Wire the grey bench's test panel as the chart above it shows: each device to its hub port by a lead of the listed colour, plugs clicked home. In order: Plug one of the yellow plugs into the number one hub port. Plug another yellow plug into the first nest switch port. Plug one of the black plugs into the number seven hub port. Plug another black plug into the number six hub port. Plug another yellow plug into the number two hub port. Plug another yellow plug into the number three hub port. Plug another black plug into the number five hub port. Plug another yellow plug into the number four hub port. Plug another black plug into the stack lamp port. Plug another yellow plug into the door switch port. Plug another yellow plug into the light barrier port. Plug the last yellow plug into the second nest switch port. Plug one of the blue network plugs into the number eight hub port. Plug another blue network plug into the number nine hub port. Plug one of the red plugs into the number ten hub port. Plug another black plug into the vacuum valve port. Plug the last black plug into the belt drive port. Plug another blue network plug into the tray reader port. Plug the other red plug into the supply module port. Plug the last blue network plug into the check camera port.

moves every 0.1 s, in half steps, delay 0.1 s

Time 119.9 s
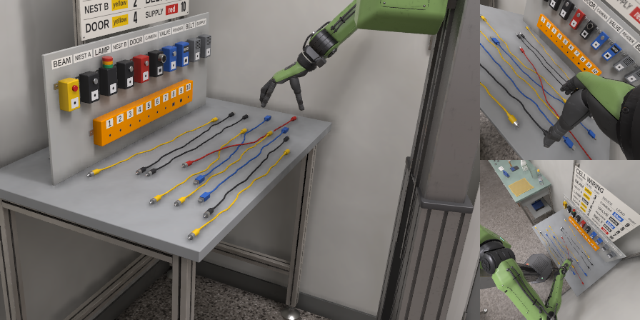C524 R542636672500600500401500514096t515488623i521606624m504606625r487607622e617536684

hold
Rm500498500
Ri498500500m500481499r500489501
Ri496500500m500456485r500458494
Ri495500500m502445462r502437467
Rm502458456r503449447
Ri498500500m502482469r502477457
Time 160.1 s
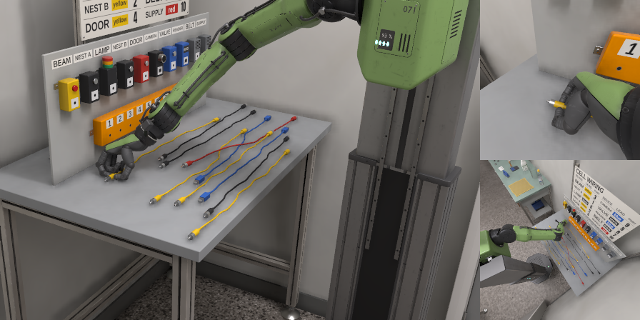C524 R425670595484588456407501537001t519535605i519558606m506543573r490540565e505578629

Rt501516491m500500497r500500497
Ri503485492m500500497r500500497
Rt501516492m500500497
Ri503484492m500500497r500500497
hold
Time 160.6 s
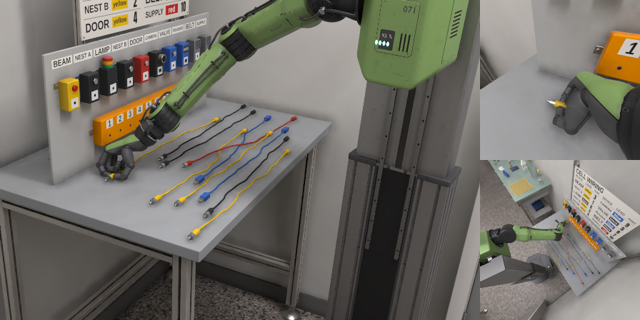C524 R425670595484588456407501537000t518536605i519559606m506543568r490540561e505578629

Rt502516491m500500497r500501497
R500500500
R503492499499498497500m500500497r500501498
R503480499
R502470501500500496500t501512493i502487492m500501498r500501498
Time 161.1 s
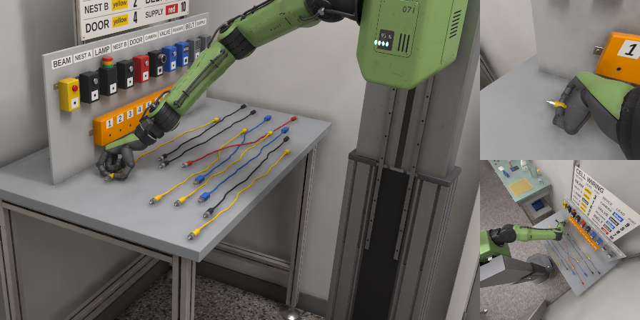C524 R425669595485589456407503536000t518536605i519558607m506544564r490542557e504575630

R504466495503500497500t500508496i501492495m500501498
R508466484509500499500t500506497i500493496r500501499
R509464476516502504500t501506497m500501499r500501499
R508462473521506508500
R505456476523510513500
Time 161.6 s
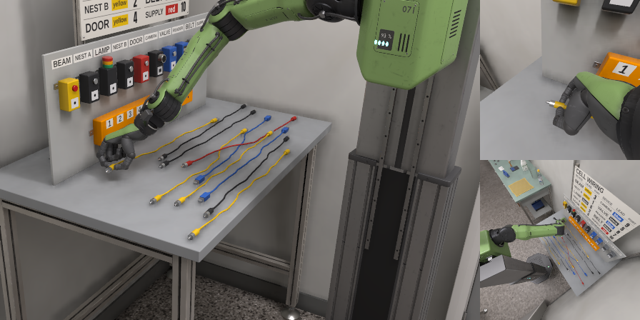C524 R426659590482593467408496539002t518535606i518558607m506545562r490543555e497563630

R504450478524512515500t501508496m500500501
R504446484521516518500t501510495i502491495
R505444487520518522500t501512494i502489494r500500501
R507444494517524523500t502513493i503488493
R507442498513530524500t502515492i503486492
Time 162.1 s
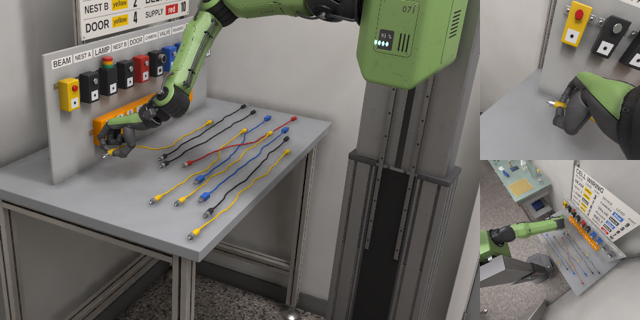C524 R427645588462592489419473551001t518535606i524558607m506545563r490543556e491556626

R511444506506536524500t502517491i501484490
R514448514500542523500t503517490
R515460523496548522500t504518490i501483490
R514472531493552519500
R515488535492554516500
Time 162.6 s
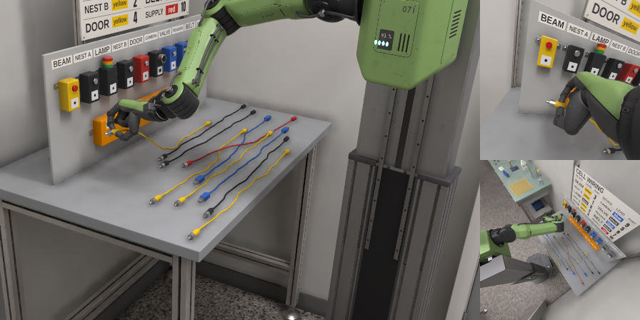C524 R429634593444583507452461578001t517536606i520557607m506545563r490543556e495566627

R516500538491556512500
R513514539493556508500
R513524539494556504500t503515492i502487492m500500499r500500499
R513532541497556501500t503510496i501491495
R511540540498556499500t502508497i501492496
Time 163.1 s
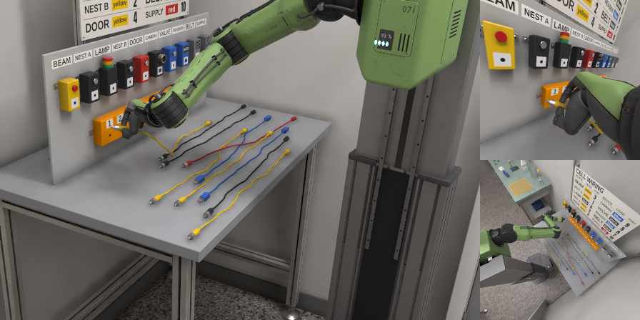C524 R433640604450581531498463593001t519535606i519558607m506545562r490543555e501584620

R507546539499556497500
R501546537498554493500t501509496
R496540533498548493500t502510495i502491495m500500501
R495530526498542493500t502512494i502490494
R492518523498534495500t502514493i503488493r500500501
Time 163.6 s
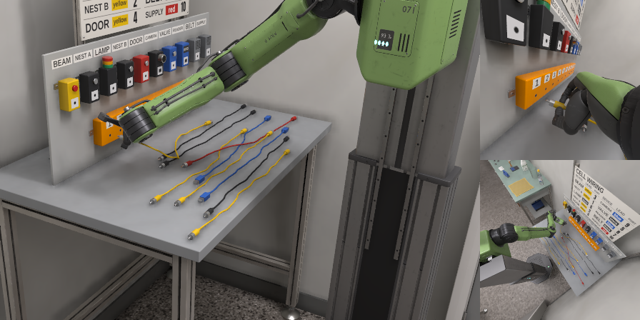C524 R434649613469583546533464587002t519535606i519558608m506545563r490543555e499594604

R489510519498524495500t502516491i503486491
R484504515496514499500t501514492
R478500513496504500500t502510495i497490493m500500499r500500499
R479498509t502508496i500492495
R490498505499498502500
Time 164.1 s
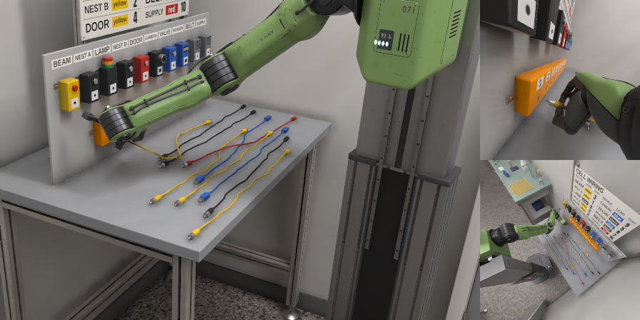C524 R429651617476585547542466584001t519535606i519558608m506545562r490543555e494593597

hold
hold
R500500500500500500500
R500500500
hold
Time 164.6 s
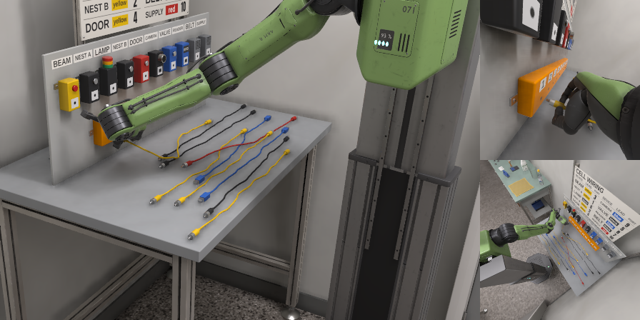C524 R429651617476585547542466584002t519535606i518558608m506545562r490543555e494593597

hold
hold
R500498500499498497500
R500498500500498494500
R499498502499496491500
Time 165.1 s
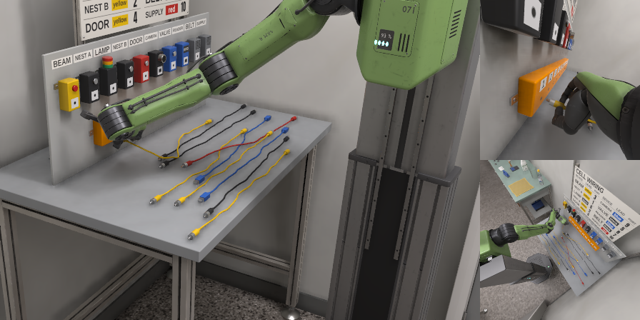C524 R429651617478586546540465584002t519535606i518558608m506545562r490543555e494593597

R497498503500496489500
R494498504499496491500
R494498504498496493500
R492498504
R492498504498498499500
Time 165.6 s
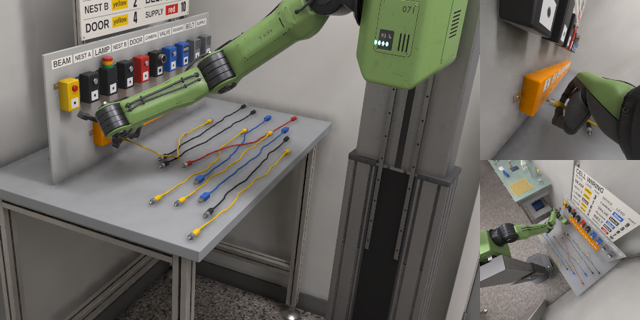C524 R428650618482588545535463586002t519535606i518558608m506545562r490543555e493592596

R492500504
R492500504
R492498504497500501500
R492498504
Rt501509496i502491495m500500501r500500501
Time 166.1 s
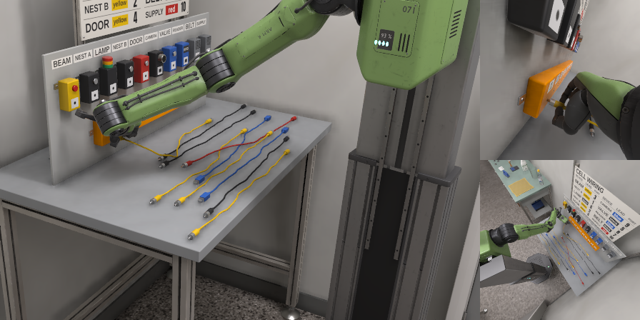C524 R427650618481588544535465587002t519535606i518558607m506545562r490543555e492591595

Rt501511495i502489493
Rt502513494i503487492
R497500501t502515493i503486491
Rt502516492i503484490
Rt503518490i504483488
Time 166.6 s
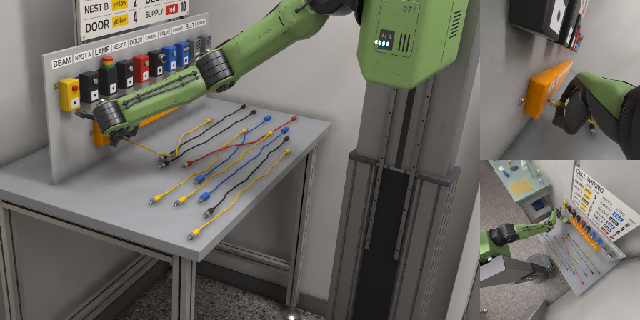C524 R426650619481588544535465587001t519536606i519558607m506545563r490543556e492591595

R495500502
R490500503i503482488
R488498504497500501500
R485498505
R485500505
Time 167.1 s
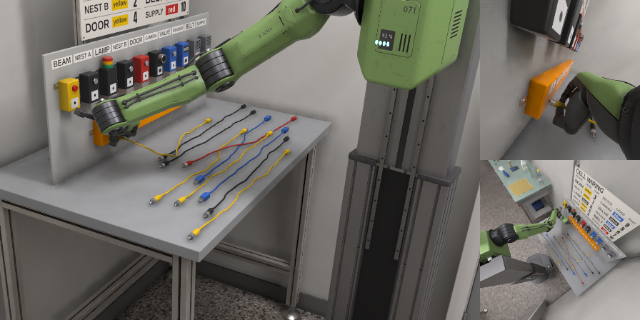C524 R426650619481588543536466587001t518536606i519558607m506545563r490543556e491591595

R485500507497498501500
R483500506
R480498508497500501500
R485500505497500501500
Rt503518489i504483489
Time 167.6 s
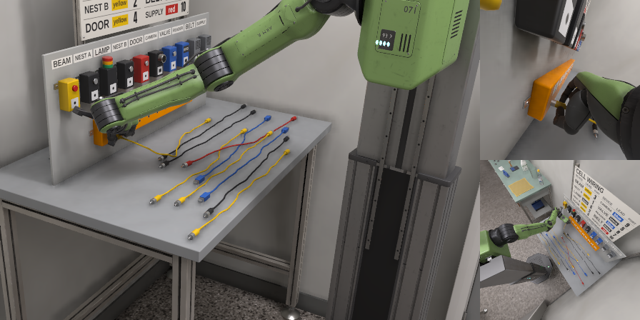C524 R424650619480589542536467587001t517536605i519558607m506545563r490543556e491590594

R488500504
R493500502501500498500
R497500501
hold
hold
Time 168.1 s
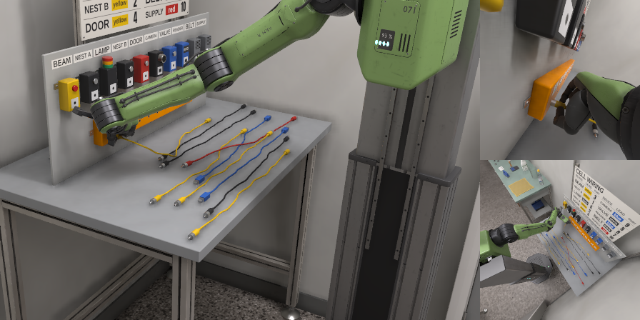C524 R425650619481589542536466587000t518536605i518558607m506545563r490543556e491591594

Rt502513493i503486492
Rt500505498i501495498
Rt500499500i500501500
Rt500498500i500502500
Rt501497500i500502500
R497500501
Rt500499500
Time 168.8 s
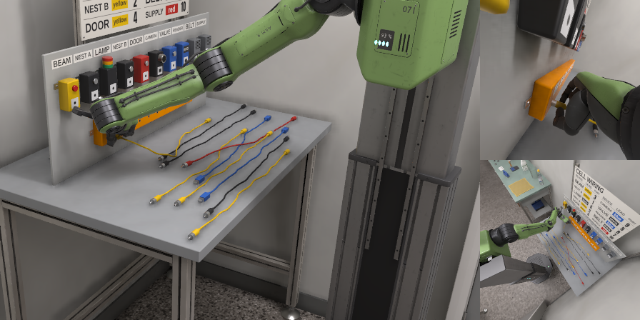C524 R424651620481589542536466587005t518533606i518561608m506545563r490543556e491590594

hold
R503498499i500501500
R505492493503500499500m500499505r500498505
R509484488503502497500t500499501m500498507r500497506
R514474484506502496500m500498508r500498508
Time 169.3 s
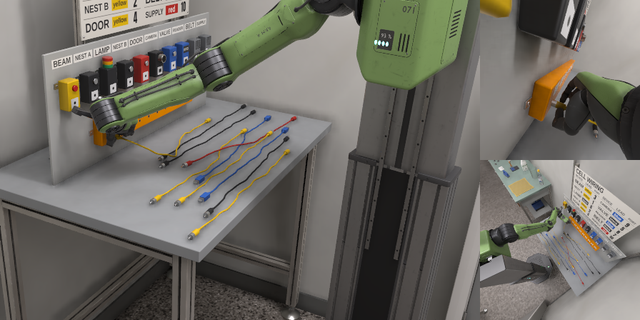C524 R424649619481588543535466587006t518532606i518562608m506544565r490542558e491590595

R520468482508500496500i500501500m500500506
R519474484510488497500m500501504r500500504
R519488488510476497500t500497500i499503500m500501503
R523498489508466495500
R527500491508462490500
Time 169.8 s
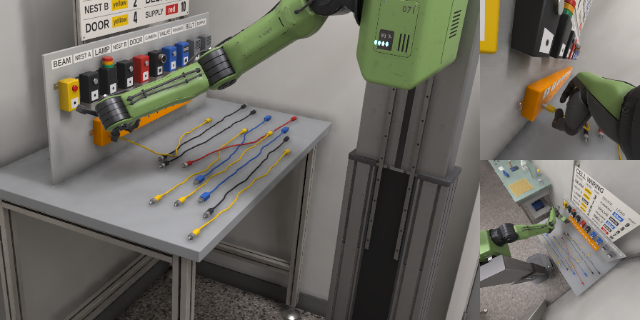C524 R429644615479586547525458587009t517530607i518564608m506544574r490540566e496591604

R532500488509458486500t500499500i500501500
R537500486509456482500
R547504489511456476500
R551506495513460471500
R548512503514468467500
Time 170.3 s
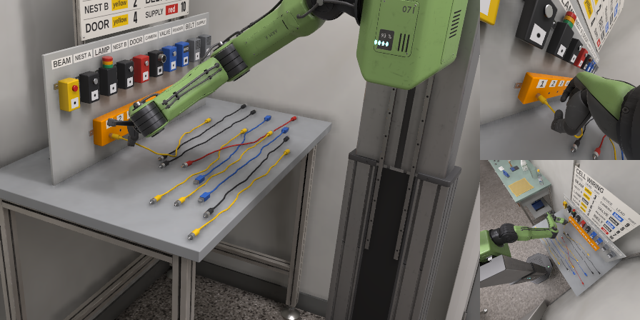C524 R440644612476586545480450584011t518528606i518566608m506544574r490540566e503587619

R542516507514476467500
R533518508510482472500
R527518508508484477500
R519514507506488483500
R511510504505492487500
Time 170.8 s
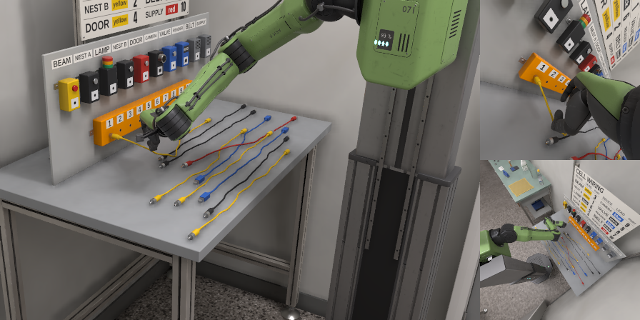C524 R448648614487586549455450574011t518528606i518566608m506544574r490540566e506585624

R506506502
R502502501
hold
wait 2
B500500501
B500500510
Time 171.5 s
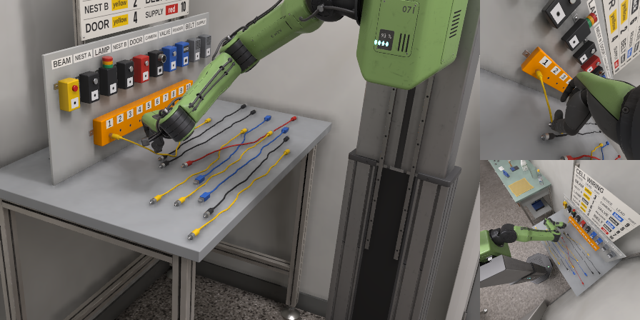C524 R449649615490586550452451573011t518528606i518566608m506544574r490540566e506586624

B500500527
B500500546
R500498496 B500500559
B500500565
B500500563
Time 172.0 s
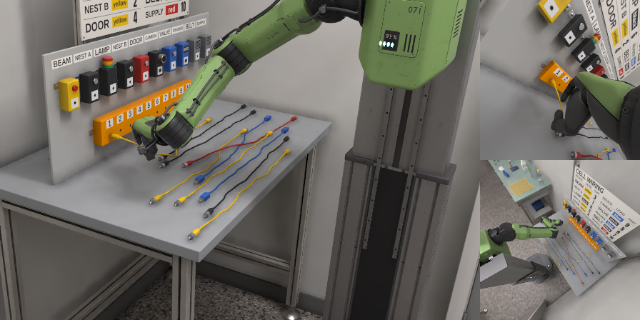C524 R443649594483586548442451566011t518528606i518566608m506544574r490540566e498586608

R500500500 B500500555
B500500540
B500500522
R501502503 B495500506
B484500499
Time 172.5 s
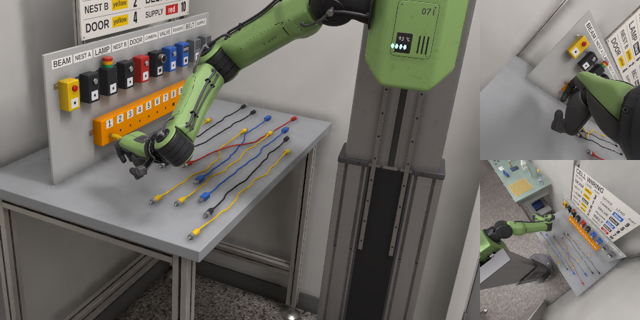C524 R440649570476586546433451556011t518528606i518566608m506544574r490540566e493586596

R502500505 B470500498
B456500499
R504498508 B446500499
B439500500
B436500500
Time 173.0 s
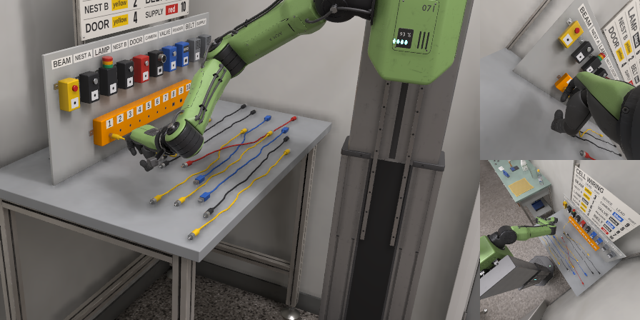C524 R447649590476586546433451557011t518528606i518566608m506544574r490540566e500586618

B437500500
B443500500
B451500500
B463500500
B477500500
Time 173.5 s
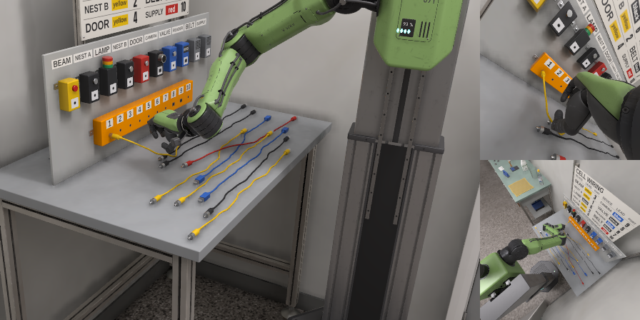C524 R456649619476586545433451557011t518528606i518566608m506544574r490540566e509586644

B491500498
B499500490
B501500476
R500500500 B501500459
R502500507 B500500445
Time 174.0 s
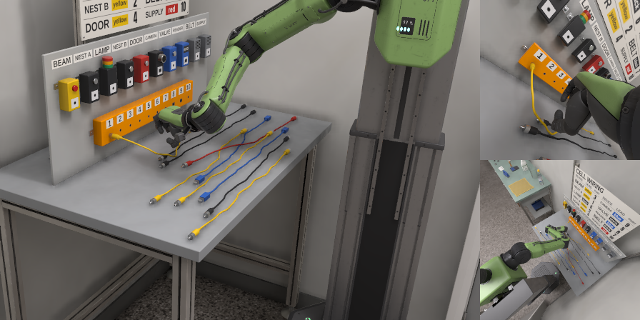C524 R458649631479586547437451560011t518528606i518566608m506544574r490540566e512586653

B500500434
R501500503 B500500428
B500500425
B500500425
R502500501 B500500430
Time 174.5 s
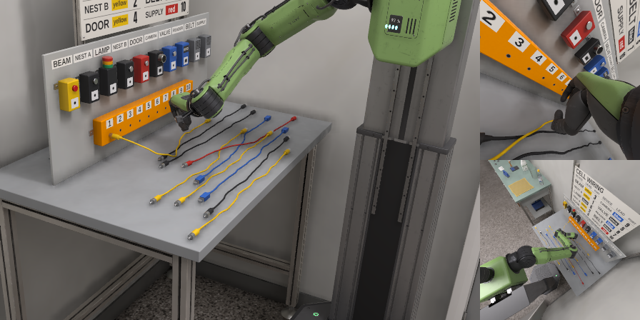C524 R467649670491586551454451574011t518528606i518566608m506544574r490540566e525586678

B500500438
B500500449
R499498497 B500500463
B500500478
R499498497
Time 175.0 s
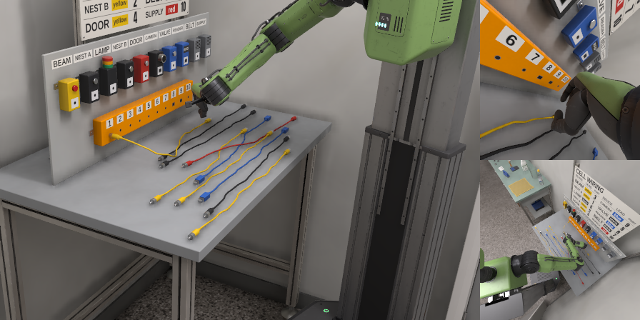C524 R479649694499586551467451581011t518528606i518566608m506544574r490540566e537586692

R499498497
hold
hold
hold
hold
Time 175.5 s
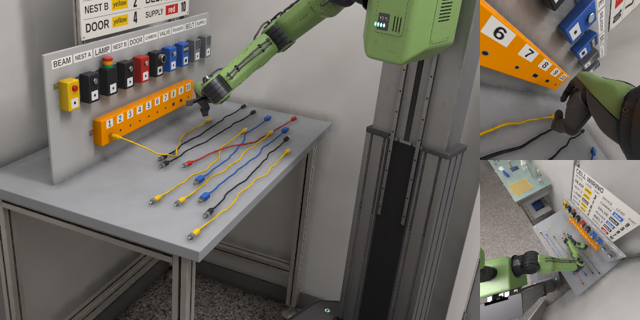C524 R479649694500586552467451581011t518528606i518566608m506544574r490540566e537586692

R505502504502498494500
R509506510504494489500
R517512517505488481500
R522514521507486475500
R526518529508482467500
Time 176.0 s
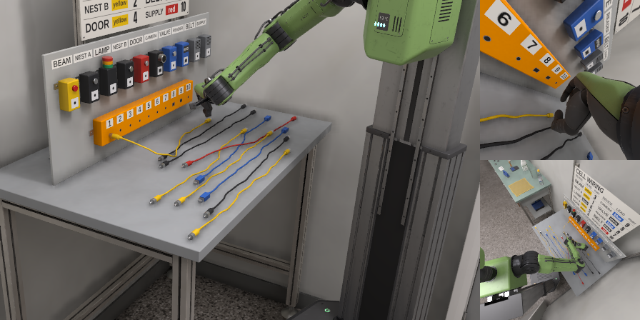C524 R483651698508583555453454576011t518528606i518566608m506544574r490540566e538584693

R527522536510478461500
R525524541510474457500
R518524543510472457500
R505522544509470459500
R493520542508472460500
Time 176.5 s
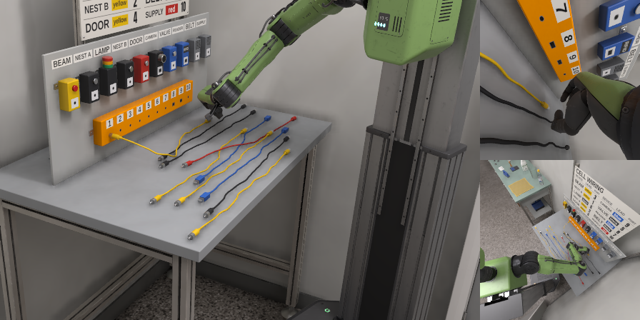C524 R488656708522573565425470559011t518528606i518566608m506544574r490540566e541581697

R484516537507476469500
R481514529505480476500
R483512522502484482500
R488508515500490487500
R495504509500494494500
